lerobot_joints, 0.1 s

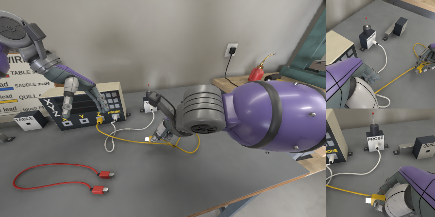R joints 124 27 -87 123 -116 71 -65, 440 90 77, -22 51 -83, 96 -2 -27, 0, tips 22 53 120, 22 77 127, 6 40 64, -10 38 58. L joints 131 76 -76 101 116 -90 28, 439 287 174, -49 -36 -79, -87 25 42, 96, tips 15 12 123, 21 -106 124, 4 -106 125, -13 -107 122. Torso joints 302. Base. Camera 205 16 380, 80 15 -58, 19 -98 0
{"right_j1.pos": 124.2, "right_j2.pos": 27.2, "right_j3.pos": -87.3, "right_j4.pos": 122.6, "right_j5.pos": -116.2, "right_j6.pos": 71.3, "right_j7.pos": -65.1, "right_grip.pos": 0, "right_thumb_x.pos": 21.6, "right_thumb_y.pos": 53.4, "right_thumb_z.pos": 120.3, "right_index_x.pos": 21.8, "right_index_y.pos": 76.6, "right_index_z.pos": 127.3, "right_middle_x.pos": 5.5, "right_middle_y.pos": 40.2, "right_middle_z.pos": 63.7, "right_ring_x.pos": -9.8, "right_ring_y.pos": 37.9, "right_ring_z.pos": 58.2, "left_j1.pos": 131.2, "left_j2.pos": 76.1, "left_j3.pos": -76.4, "left_j4.pos": 100.6, "left_j5.pos": 115.6, "left_j6.pos": -90.1, "left_j7.pos": 28.3, "left_grip.pos": 100, "left_thumb_x.pos": 15.0, "left_thumb_y.pos": 12.0, "left_thumb_z.pos": 123.1, "left_index_x.pos": 21.1, "left_index_y.pos": -105.7, "left_index_z.pos": 124.2, "left_middle_x.pos": 4.0, "left_middle_y.pos": -106.2, "left_middle_z.pos": 125.3, "left_ring_x.pos": -12.5, "left_ring_y.pos": -106.9, "left_ring_z.pos": 121.5, "t1.pos": 302.0, "forward.pos": 0.0, "left.pos": 0.0, "turn_left.pos": 0.0}

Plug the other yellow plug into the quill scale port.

{"right_j1.pos": 125.6, "right_j2.pos": 28.1, "right_j3.pos": -86.1, "right_j4.pos": 119.2, "right_j5.pos": -109.5, "right_j6.pos": 74.5, "right_j7.pos": -63.0, "right_grip.pos": 0, "right_thumb_x.pos": 24.2, "right_thumb_y.pos": 70.2, "right_thumb_z.pos": 110.3, "right_index_x.pos": 20.6, "right_index_y.pos": 56.9, "right_index_z.pos": 123.7, "right_middle_x.pos": 5.5, "right_middle_y.pos": 40.2, "right_middle_z.pos": 64.4, "right_ring_x.pos": -9.8, "right_ring_y.pos": 37.9, "right_ring_z.pos": 58.1, "left_j1.pos": 131.3, "left_j2.pos": 76.0, "left_j3.pos": -76.4, "left_j4.pos": 100.6, "left_j5.pos": 115.6, "left_j6.pos": -90.2, "left_j7.pos": 28.3, "left_grip.pos": 100, "left_thumb_x.pos": 15.0, "left_thumb_y.pos": 12.0, "left_thumb_z.pos": 123.1, "left_index_x.pos": 21.1, "left_index_y.pos": -105.7, "left_index_z.pos": 124.2, "left_middle_x.pos": 4.0, "left_middle_y.pos": -106.2, "left_middle_z.pos": 125.3, "left_ring_x.pos": -12.5, "left_ring_y.pos": -106.9, "left_ring_z.pos": 121.5, "t1.pos": 301.5, "forward.pos": 0.0, "left.pos": 0.0, "turn_left.pos": 0.0}
